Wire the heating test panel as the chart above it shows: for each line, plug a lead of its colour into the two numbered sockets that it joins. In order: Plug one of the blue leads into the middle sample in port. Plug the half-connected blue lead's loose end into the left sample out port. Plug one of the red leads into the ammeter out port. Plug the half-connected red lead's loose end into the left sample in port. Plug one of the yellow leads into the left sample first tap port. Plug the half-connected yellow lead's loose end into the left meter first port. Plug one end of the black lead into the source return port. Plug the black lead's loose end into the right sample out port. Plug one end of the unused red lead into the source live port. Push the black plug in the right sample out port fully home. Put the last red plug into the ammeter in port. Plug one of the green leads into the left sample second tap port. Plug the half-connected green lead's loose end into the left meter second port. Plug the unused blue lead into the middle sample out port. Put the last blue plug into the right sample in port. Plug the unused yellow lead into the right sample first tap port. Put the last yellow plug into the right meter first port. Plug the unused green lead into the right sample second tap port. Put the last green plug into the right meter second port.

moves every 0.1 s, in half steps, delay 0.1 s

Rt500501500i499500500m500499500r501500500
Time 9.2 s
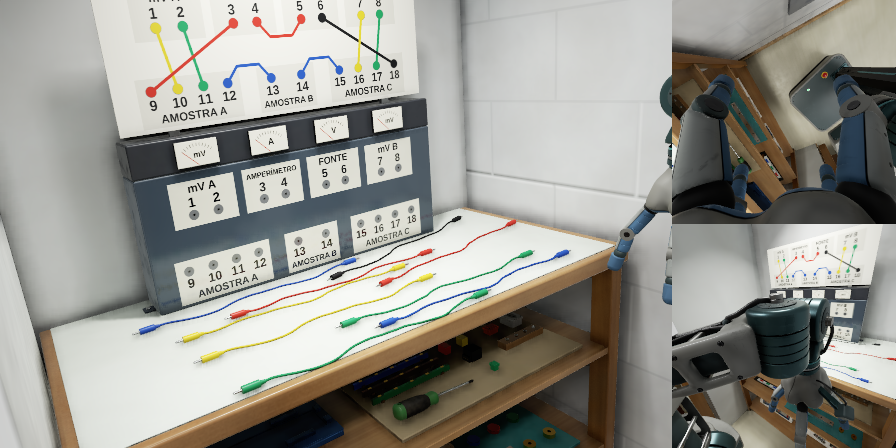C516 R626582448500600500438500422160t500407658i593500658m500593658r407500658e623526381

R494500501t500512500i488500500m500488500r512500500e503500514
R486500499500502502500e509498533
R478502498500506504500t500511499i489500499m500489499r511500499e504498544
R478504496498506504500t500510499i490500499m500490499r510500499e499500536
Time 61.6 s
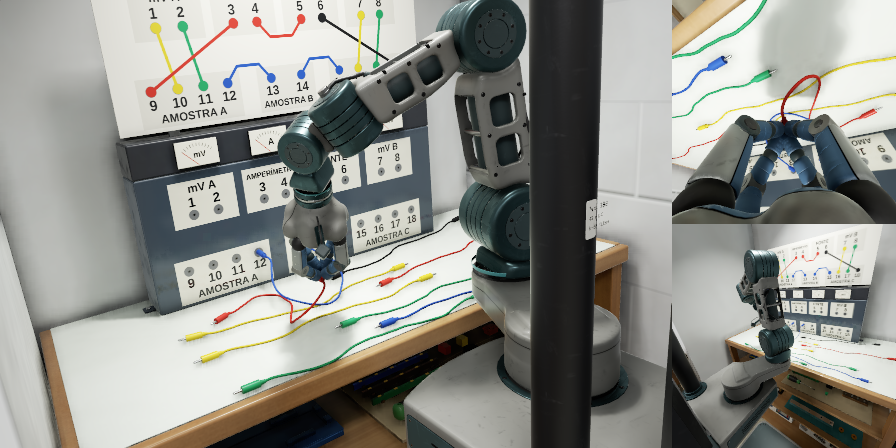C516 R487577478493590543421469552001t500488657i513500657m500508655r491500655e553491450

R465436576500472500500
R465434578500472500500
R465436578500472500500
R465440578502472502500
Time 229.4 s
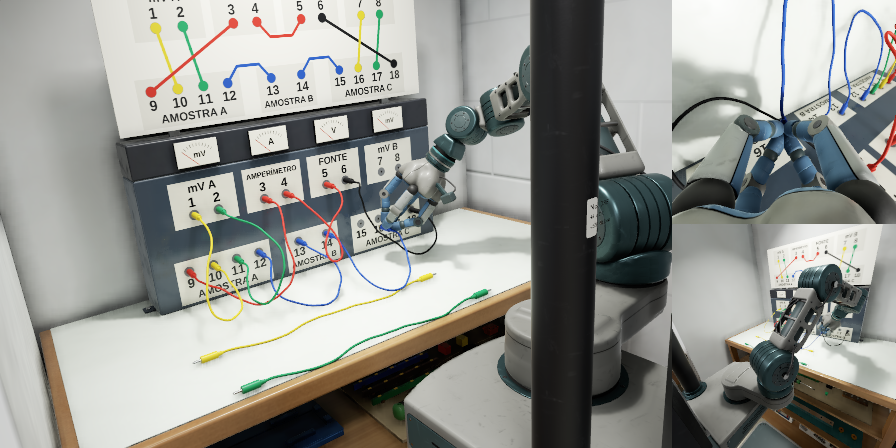C516 R523581546434575510431435532002t500487657i512500657m500508656r491500655e591507481

R477502514
R485502509
R492500505
R498500502
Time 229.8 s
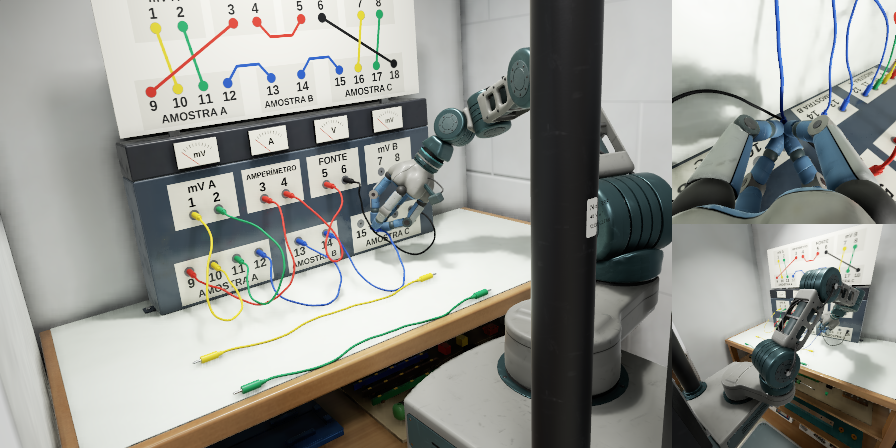C516 R518582549434575511431435532002t500487657i512500657m500508656r491500655e587508485

R500500500
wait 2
R496498504
R493498511
R488500519500498500500
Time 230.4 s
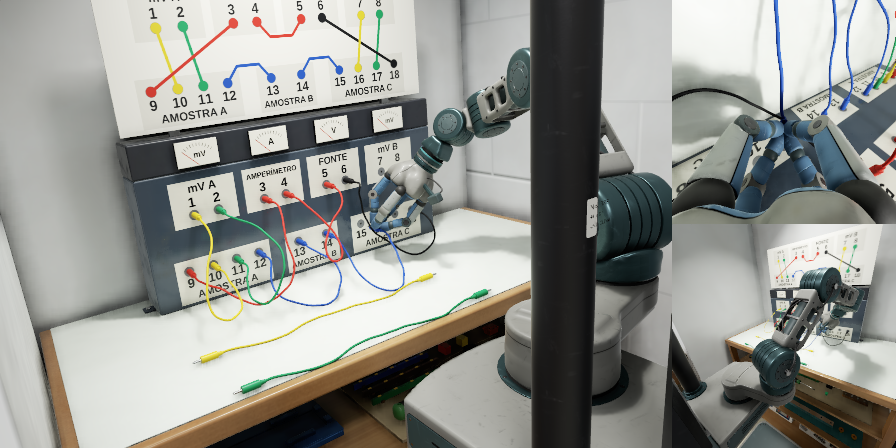C516 R518582549434574511431435532002t500487657i512500657m500508656r491500655e587509485

R486502523
R486500521500498500500
R488500519
R491500515
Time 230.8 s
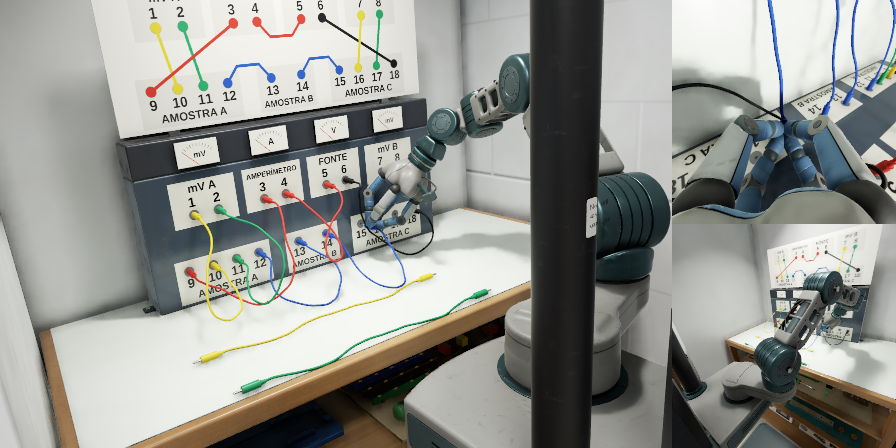C516 R515582554434575510431435531002t500487657i512500657m500508656r491500655e585511489

R493500511
R495498507
R497500506
R496500504
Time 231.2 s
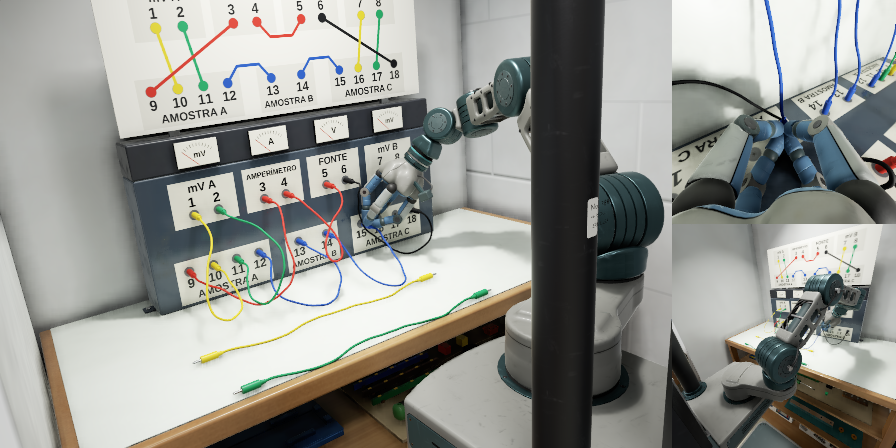C516 R514582556434575510431435531002t500487657i512500657m500508656r491500655e583512492

hold
hold
R497500506504504504500
R495500509511508507500
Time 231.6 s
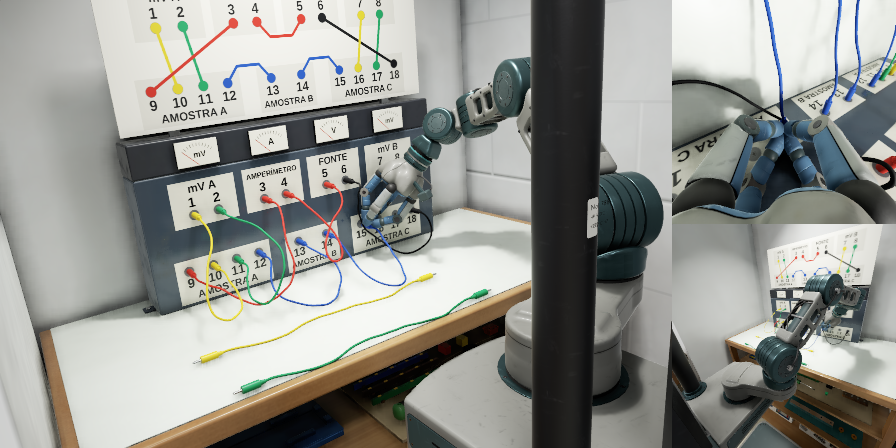C516 R514582556434575510431435531002t500487657i512500657m500508656r491500655e583512492

R495500509513510507500
R495498511513510507500
R492498517
R490498521
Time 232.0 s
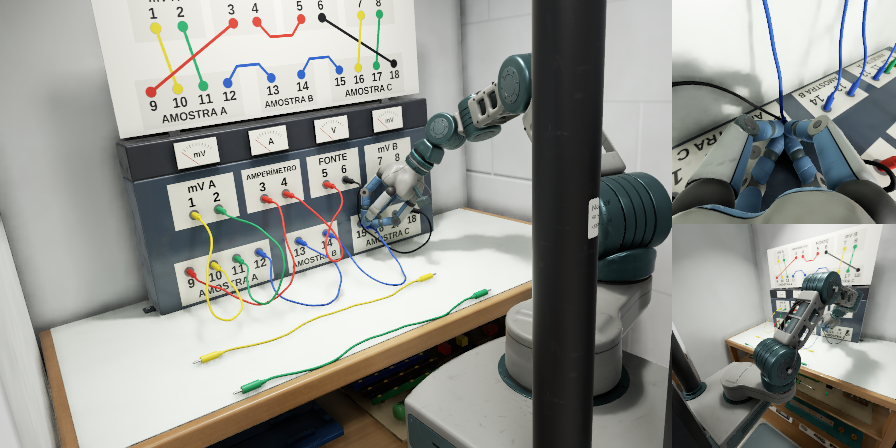C516 R513582557432571518435430530002t500487657i512500657m500508656r491500655e584511488

R488500521
R490498517
hold
hold
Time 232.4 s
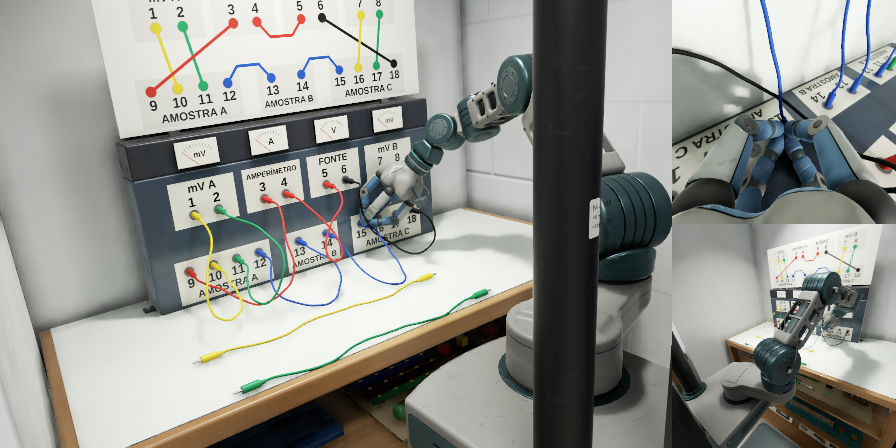C516 R513582558432571518436430530002t500487657i513500657m500508656r491500655e584511489

R493500511
R498500504e507504489
R500500500504502502500
R502500498
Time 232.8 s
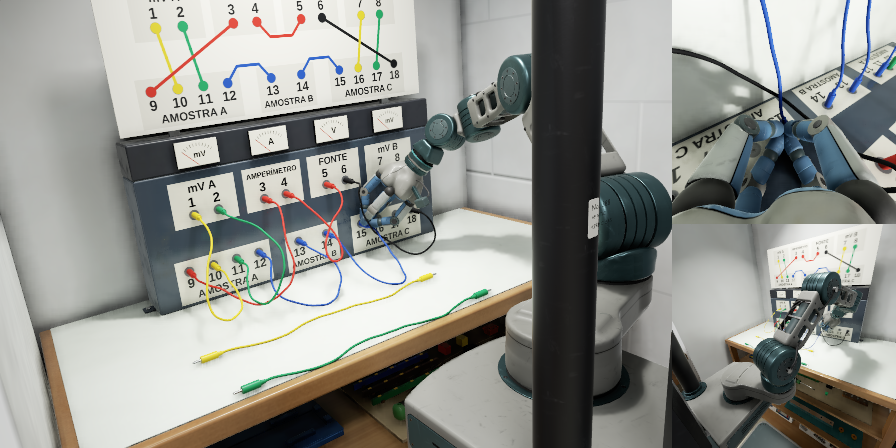C516 R513582558432570519436429530002t500487657i513500657m500508656r491500655e584511488

R502500498
hold
hold
R502500498t500522486i468500477m500473479r527500480
Rt500511493i482500488m500486490r513500491
